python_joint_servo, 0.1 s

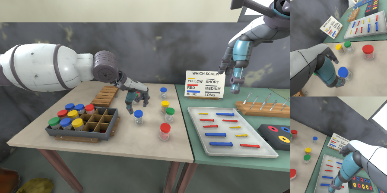R joints 138 47 -73 121 75 -97 70, 670 -116 306, 0 0 -100, 100 0 0, 119, tips 21 -14 152, 30 130 154, 6 130 155. L joints -40 114 78 125 77 -55 33, 668 203 103, -1 0 -100, -85 52 0, 39, tips 21 -17 153, 21 -99 155, 9 -54 93. Torso joints 288. Camera 260 29 457, 79 27 -55, 32 -95 0
right.servo_j([2.410, 0.821, -1.266, 2.108, 1.312, -1.700, 1.225])
right.gripper.move(0.119)
right.move_thumb(0.021, -0.014, 0.152)
right.move_index(0.030, 0.130, 0.154)
right.move_middle(0.006, 0.130, 0.155)
left.servo_j([-0.696, 1.984, 1.353, 2.179, 1.336, -0.958, 0.568])
left.gripper.move(0.039)
left.move_thumb(0.021, -0.017, 0.153)
left.move_index(0.021, -0.099, 0.155)
left.move_middle(0.009, -0.054, 0.093)
torso.move(0.288)

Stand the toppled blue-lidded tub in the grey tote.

right.servo_j([2.414, 0.820, -1.269, 2.106, 1.314, -1.700, 1.225])
left.servo_j([-0.732, 1.981, 1.353, 2.184, 1.299, -0.941, 0.580])
left.gripper.move(0.033)
left.move_thumb(0.021, -0.022, 0.153)
left.move_index(0.021, -0.094, 0.155)
left.move_middle(0.009, -0.055, 0.092)
torso.move(0.287)
